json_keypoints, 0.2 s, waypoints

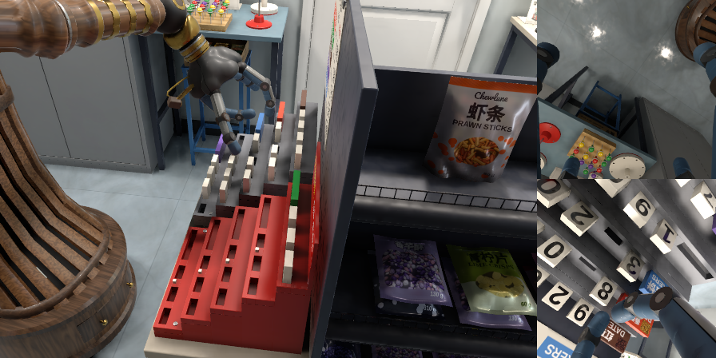R 773 61 176, 59 11 -80, -19 98 0, 195, tips 0 -142 158, -10 0 160, 0 140 160, -45 0 179. L 426 614 403, 0 0 -100, 0 -100 0, 195, tips 0 110 179, 110 0 179, 0 -110 179, -110 0 179. Camera 1040 -727 665, -21 75 -62, 96 29 4
{"right": {"points": [702.0, 47.4, 272.0, 793.3, -44.7, 176.1, 752.9, 166.9, 176.5], "thumb": [0.0, -141.5, 157.9], "index": [-10.0, -0.2, 160.4], "middle": [0.0, 140.3, 160.4], "ring": [-44.9, 0.0, 178.9]}, "left": {"points": [426.6, 614.3, 523.0, 426.3, 506.6, 403.0, 426.4, 722.0, 403.1], "thumb": [0.0, 109.8, 178.8], "index": [109.8, 0.0, 178.8], "middle": [0.0, -109.8, 178.8], "ring": [-109.9, 0.0, 178.8]}}

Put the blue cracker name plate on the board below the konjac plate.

{"right": {"points": [685.8, 89.6, 256.0, 777.3, -2.2, 160.1, 736.4, 209.3, 160.6], "thumb": [0.0, -141.7, 157.6], "index": [-9.8, -0.3, 160.4], "middle": [0.0, 140.0, 160.7], "ring": [-45.0, 0.0, 178.8]}, "left": {"points": [426.3, 614.6, 522.8, 426.1, 507.0, 402.8, 426.1, 722.4, 402.9]}}
